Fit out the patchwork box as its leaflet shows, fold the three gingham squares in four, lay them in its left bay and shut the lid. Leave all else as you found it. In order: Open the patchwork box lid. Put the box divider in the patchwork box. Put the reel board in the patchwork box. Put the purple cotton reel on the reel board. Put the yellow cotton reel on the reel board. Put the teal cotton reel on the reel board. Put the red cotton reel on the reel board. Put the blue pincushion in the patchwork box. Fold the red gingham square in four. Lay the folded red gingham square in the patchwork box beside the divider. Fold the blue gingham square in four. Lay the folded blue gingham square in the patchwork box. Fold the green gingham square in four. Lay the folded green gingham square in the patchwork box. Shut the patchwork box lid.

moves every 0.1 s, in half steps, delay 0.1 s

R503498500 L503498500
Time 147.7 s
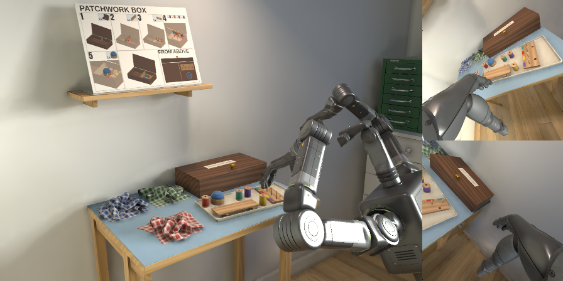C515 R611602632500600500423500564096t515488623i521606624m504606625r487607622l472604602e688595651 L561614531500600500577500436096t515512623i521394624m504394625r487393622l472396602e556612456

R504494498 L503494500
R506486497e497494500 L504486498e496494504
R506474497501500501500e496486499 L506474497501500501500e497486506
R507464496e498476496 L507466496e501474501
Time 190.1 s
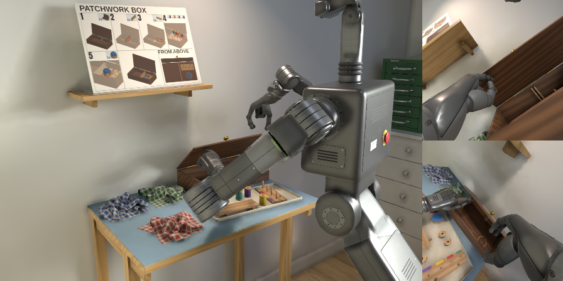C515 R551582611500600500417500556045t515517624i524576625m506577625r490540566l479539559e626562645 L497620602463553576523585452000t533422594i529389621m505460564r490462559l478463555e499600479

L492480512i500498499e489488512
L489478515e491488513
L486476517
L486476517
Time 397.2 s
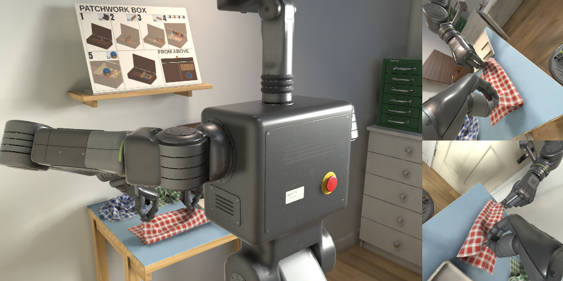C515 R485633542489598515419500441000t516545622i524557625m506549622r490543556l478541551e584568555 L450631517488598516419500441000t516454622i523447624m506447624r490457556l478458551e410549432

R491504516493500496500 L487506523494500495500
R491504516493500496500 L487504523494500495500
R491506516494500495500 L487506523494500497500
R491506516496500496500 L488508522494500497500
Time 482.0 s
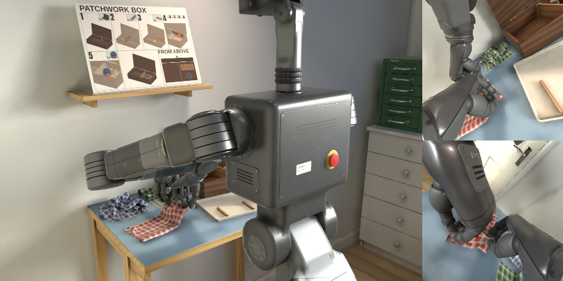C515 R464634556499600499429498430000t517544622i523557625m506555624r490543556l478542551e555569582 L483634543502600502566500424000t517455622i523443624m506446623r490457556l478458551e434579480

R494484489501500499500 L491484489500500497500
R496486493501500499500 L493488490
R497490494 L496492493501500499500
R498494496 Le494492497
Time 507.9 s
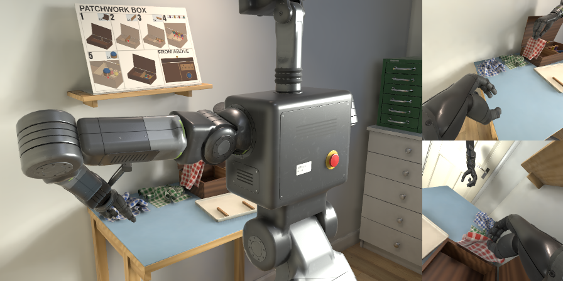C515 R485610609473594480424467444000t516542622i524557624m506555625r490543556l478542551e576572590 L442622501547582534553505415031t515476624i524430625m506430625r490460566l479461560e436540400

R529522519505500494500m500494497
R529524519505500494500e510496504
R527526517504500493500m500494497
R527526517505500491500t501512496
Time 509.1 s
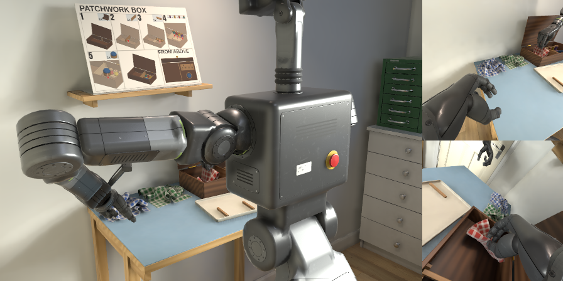C515 R500627620491599493420488441000t516542623i524556625m506554625r490543556l478542551e579572590 L442622501547582534553505415031t515476624i524430625m506430625r490460566l479461560e436540400

R519524512509500487500
R517522511510500490500
R516520509510500490500
R514518508507500490500
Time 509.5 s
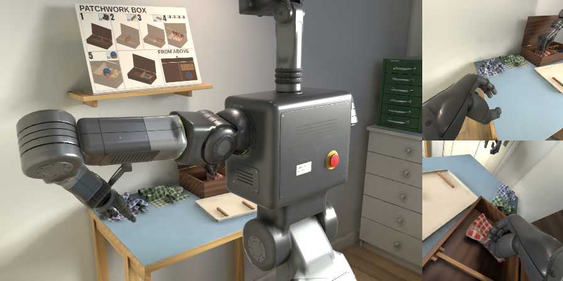C515 R505633623501600500419501441000t516542623i524556625m506554625r490543556l478542551e578572590 L442622501547582534553505415031t515476624i524430625m506430625r490460566l479461560e436540400

R513516507505500491500
R507508504
R504502501
hold
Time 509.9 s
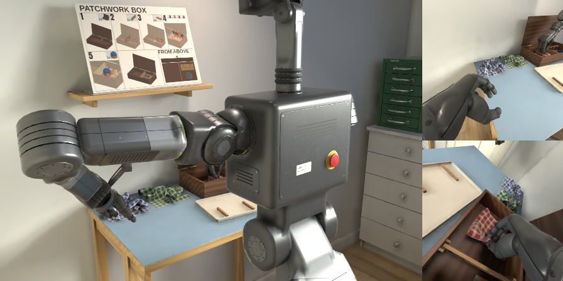C515 R507637625507600505419509441000t516542623i524556625m506554625r490543556l478542551e577572590 L442622501547582534553505415031t515476624i524430625m506430625r490460566l479461560e436540400

hold
R504504501503500497500
R507508504504500496500
R507508504504500496500
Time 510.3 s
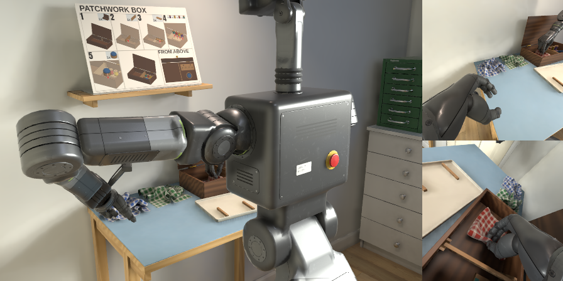C515 R508637625508600506420510441000t516542623i524556625m506554625r490543556l478542551e577572590 L442622501547582534553505415031t515476624i524430625m506430625r490460566l479461560e436540400

R507508504503500497500
R504504501503500497500
R504502501
hold
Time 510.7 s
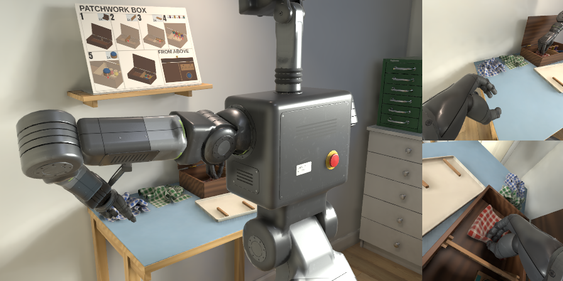C515 R509639626511599508420513442000t516542623i524556625m506554625r490543556l478542551e577573590 L442622501547582534553505415031t515476624i524430625m506430625r490460566l479461560e436540400

hold
hold
R503502500
R503508500501500499500
R503512500503500497500
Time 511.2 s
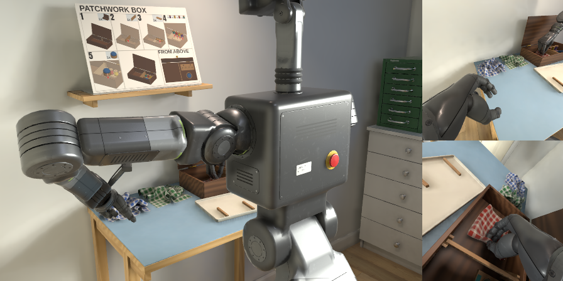C515 R509640626511599508420514442000t516542623i524556625m506554625r490543556l478542551e577573590 L442622501547582534553505415031t515476624i524430625m506430625r490460566l479461560e436540400

R503512500503500497500
R503512500
R503510500501500499500
R503506500
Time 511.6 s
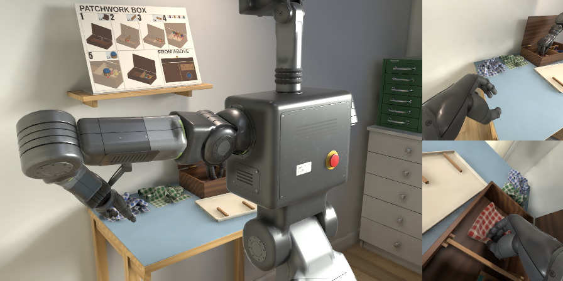C515 R509643626513599510420516442000t516542623i524556625m506554625r490543556l478542551e576574589 L442622501547582534553505415031t515476624i524430625m506430625r490460566l479461560e436540400

hold
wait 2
R500498500t501510496i498494498m500495497r500500501l500499501
Rt500500499i499501499m500502499r500499504l501498503
R500498497t499488501i500508500m500510500r500498508l501498506
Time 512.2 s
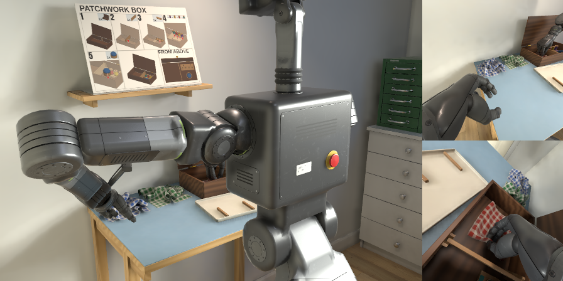C515 R509643626513599510420517442000t516542623i524556625m506554625r490543556l478542551e575574589 L442622501547582534553505415031t515476624i524430625m506430625r490460566l479461560e436540400

R500498497t499484502i501511501m500513501r500499506l501498507
Rt499485502e497492503
R500498500t500493501r500500502
R500496500i500501500r500500502l500500501
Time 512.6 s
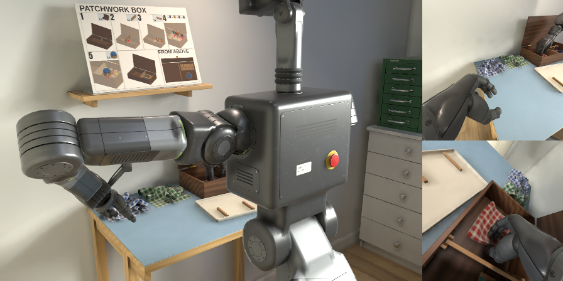C515 R509643626513599510420517442019t515530624i524565625m506565625r490541563l479539558e575574589 L442622501547582534553505415031t515476624i524430625m506430625r490460566l479461560e436540400

R500498497l500500501
Rr500499501
R501498499r500499501
hold
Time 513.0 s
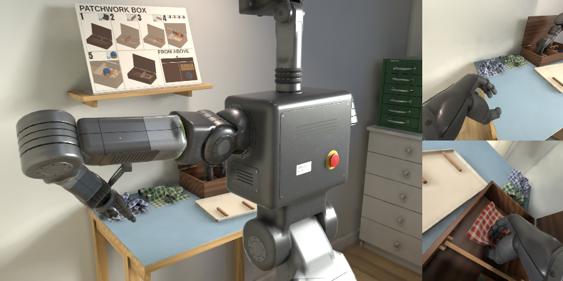C515 R508643626513599510420517442026t515526625i524567626m506567625r490540566l479539560e575573589 L442622501547582534553505415031t515476624i524430625m506430625r490460566l479461560e436540400

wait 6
R500492500
R500486500
R503476500499500501500
R503468500497500503500
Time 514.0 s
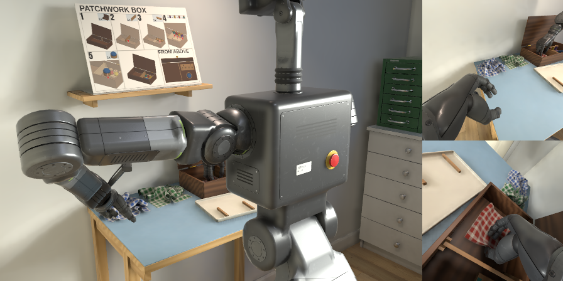C515 R508641626513599510420517442026t515526625i524567626m506567625r490540566l479539560e575573589 L442622501547582534553505415031t515476624i524430625m506430625r490460566l479461560e436540400

R501462499496500504500
R501462499496500504500
R501460499493500510500
R501458499489500515500
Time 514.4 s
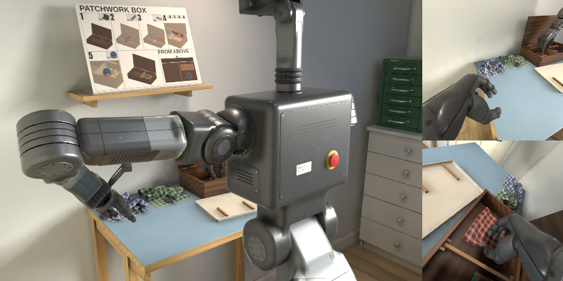C515 R508634625510599507420512442026t515526625i524567626m506567625r490540566l479539560e578570590 L442622501547582534553505415031t515476624i524430625m506430625r490460566l479461560e436540400

R504460498488500516500
R503460497488500516500
R501460496488500516500
R500460494488500516500
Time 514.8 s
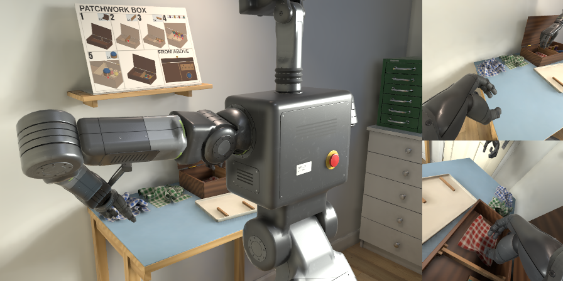C515 R507625624499600499419498441026t515526625i524567626m506567625r490540566l479539560e581569591 L442622501547582534553505415031t515476624i524430625m506430625r490460566l479461560e436540400

R500462494491500516500
R501466493491500513500
R501474496492500512500
R503484497495500509500
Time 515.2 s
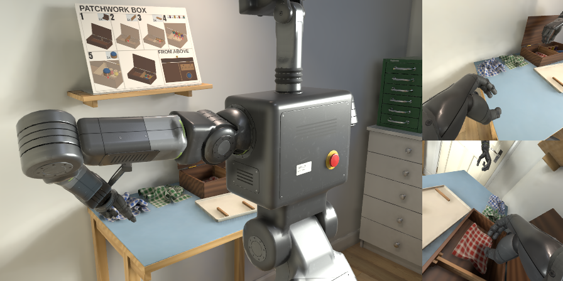C515 R507618623488599491420485442026t515526625i524567626m506567625r490540566l479539560e584569592 L442622501547582534553505415031t515476624i524430625m506430625r490460566l479461560e436540400

R501492499
hold
hold
hold
B500504500
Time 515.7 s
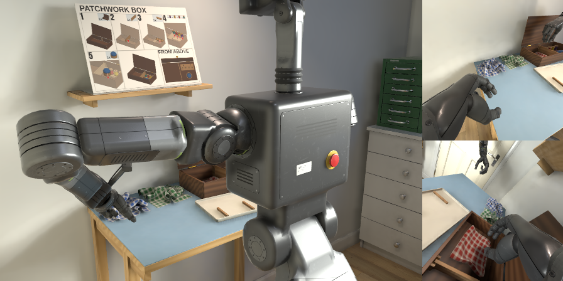C515 R506617623485598490420482442026t515526625i524567626m506567625r490540566l479539560e585569592 L442622501547582534553505415031t515476624i524430625m506430625r490460566l479461560e436540400

B500515500
B500527500
B500534500
B500530501
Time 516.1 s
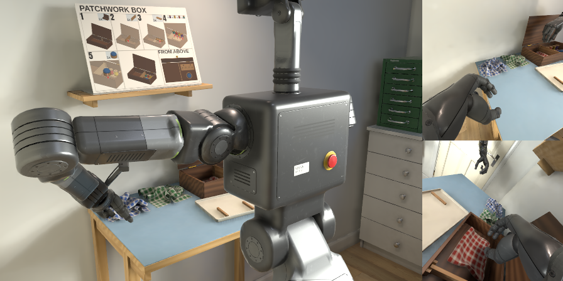C515 R503617620485598490420482442026t515526625i524567626m506567625r490540566l479539560e581569589 L438621499546582533553505415031t515476624i524430625m506430625r490460566l479461560e432540397

B500517501
hold
hold
hold
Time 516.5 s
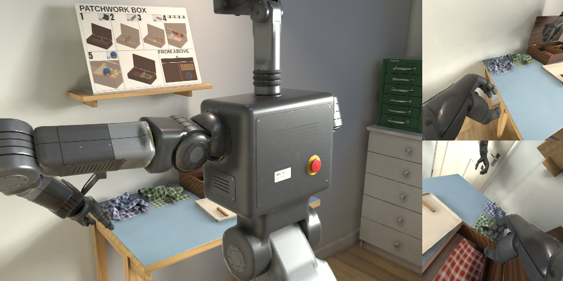C515 R493616613486599490421483442026t515526625i524567626m506567625r490540566l479539560e573569584 L429622491547581534553505415031t515476624i524430625m506430625r490460566l479461560e425540392

hold
hold
hold
hold
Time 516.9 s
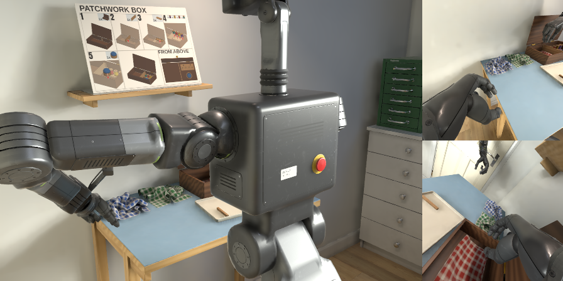C515 R495617615485598490421482442026t515526625i524567626m506567625r490540566l479539560e574569584 L431622493546582534553505415031t515476624i524430625m506430625r490460566l479461560e426540392

hold
hold
R503498497 L503498503t500498500i500502500m500502500
R500498492 L500498503500504503500t500496499i500501500l500500499
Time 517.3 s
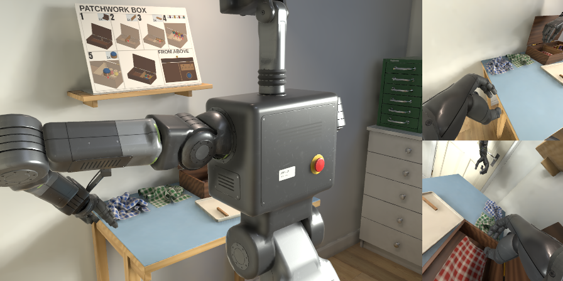C515 R495617615486598490421482442026t515526625i524567626m506567625r490540566l479539560e574569584 L431622493547582534553505415031t515476624i524430625m506430625r490460566l479461560e425540392

R498498487 L499498507502508504500t500498500l501500500
R497498480 L499496513500512506500t500498500
R495498473 L498498517502516507500t501492499i500503500m500504499r500500498l500499499
R493498469 L498498520500520508500t500501500i500499500m501500500r499500500l500499500
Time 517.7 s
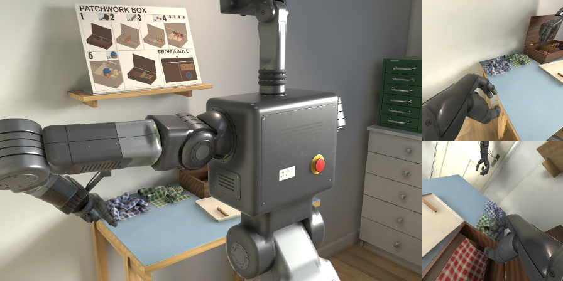C515 R494617612486598490421482442026t515526625i524567626m506567625r490540566l479539560e576570584 L430622494546583532548506413026t515473624i524431625m506432625r490460566l479461560e425542393

R489498462 L497496527500524511500t500495499i500502500m500503499r500500499l500500499
R487500458 L495496528502526513500t499505501i500500501m500498501r500500501l500500501
R486500457 L497496530503528514500
R484498458 L497496530503528514500
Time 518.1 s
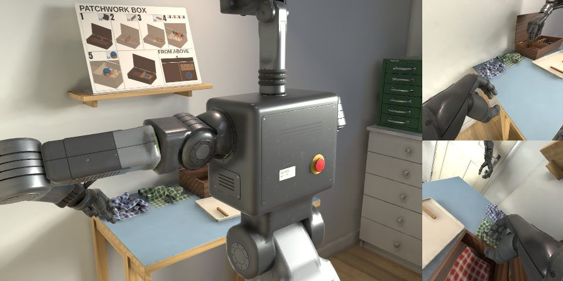C515 R492617604486598490421483442026t515526625i524567626m506567625r490540566l479539560e579572584 L429622499545586524532510406021t515470624i524433625m506434625r490460565l479461559e423551395

R483498457 L495498531500528514500
R482500458 L495498531500528514500
R478500463e494500500 L497496530502528513500
R476498464e490496502 L497496530503528514500
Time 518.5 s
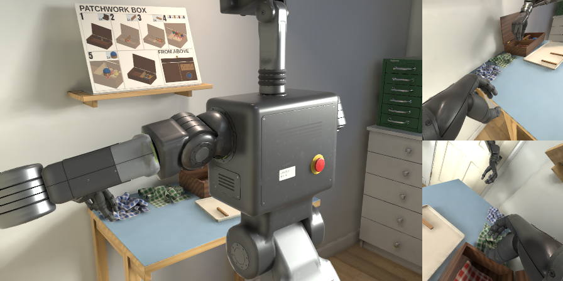C515 R488617595486598490420483442026t515526625i524567626m506567625r490540566l479539560e581573583 L427622505540590516511513401026t515474624i524433626m506432626r490460566l478461560e421563400

R473496467500500500500 L497496530503528514500
R472498468501500499500 L497496530500530514500
R472500471501500499500 L497496530500528514500
R471502473503500497500 L497498530502528513500
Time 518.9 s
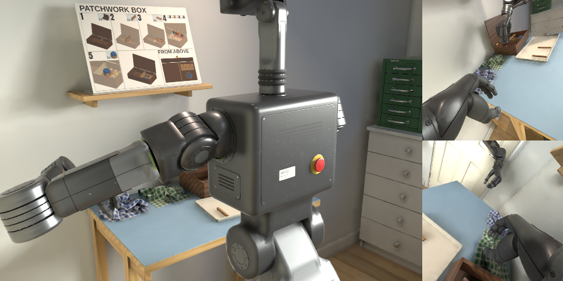C515 R482617588486599490420483442026t515526625i524567626m506567625r490540566l479539560e578573583 L426622512534594510488514402026t515474624i524433626m506432626r490460566l478461560e420573408

R469502468503500497500 L498498531502528513500
R469502468503500497500 L497496530503528514500
R468504470503500497500 L498496528502530516500
R469506471503500497500 L498496528500528514500
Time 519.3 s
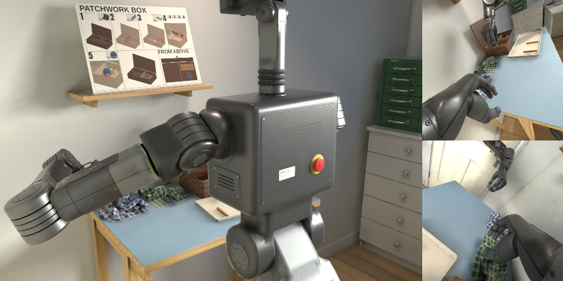C515 R475618582489599492420486442026t515526625i524567626m506567625r490540566l479539560e572573583 L424622518526596505467514407026t515474624i524433626m506432626r490460566l478461560e418580419

R468506470503500497500e467494497 L497498530500528514500
R469508471503500497500 L497496530502528513500
R467508471503500497500 L498496528503530514500
R467508471503500497500 L499496527503528514500
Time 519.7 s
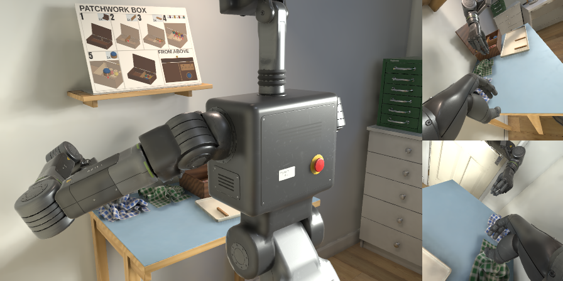C515 R469619577491599494420489441026t515526625i524567626m506567625r490540566l479539560e565572582 L423622523518598501449510415026t515474625i524433626m506432626r490460566l478461560e417583431

R465508470503500497500 L498498528500528514500
R468510473 L498498528500526514500
R471508475501500499500 L498496526502524513500
R475508477503500497500 L499496521502522510500
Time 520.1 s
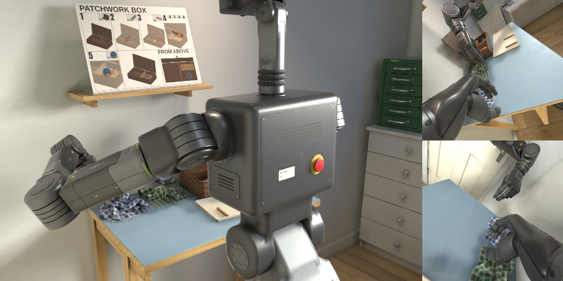C515 R460622570494600496420492441026t515526625i524567626m506567625r490540566l479539560e557573580 L422622530507600499430505429026t515474625i524433626m506432626r490460566l478461560e417583441

R480504481 L501498517500518508500
R484504485 L502498513502514507500
R490502490500502500500 L500496508502510504500
R496502493 L502496504500506503500
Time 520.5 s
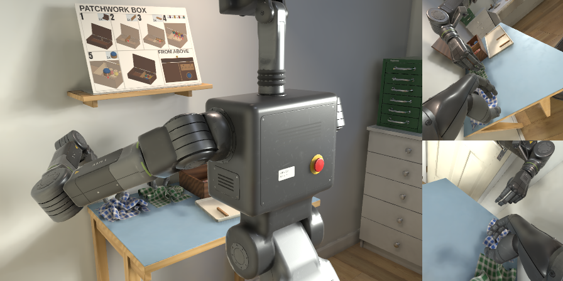C515 R455624566495600497419494441026t515526625i524567626m506567625r490540566l479539560e552573577 L421622534502600500421501438026t515474625i524433626m506432626r490460566l478461560e417583448

R500500497500500500500
L503498500
hold
hold
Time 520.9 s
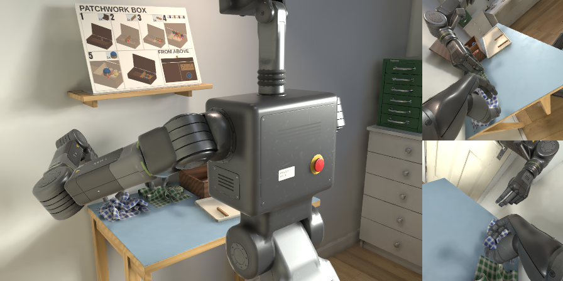C515 R454624565496600497419494441026t515526625i524567626m506567625r490540566l479539560e551573577 L421622535500600500419500442026t515474625i524433626m506432626r490460566l478461560e417582450

L503498500
hold
R504496498 L503498497
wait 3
R494500500500502500500t500502500i500498500m500498500
R484504502500504500500t500506498i499497499m500497499l500500499
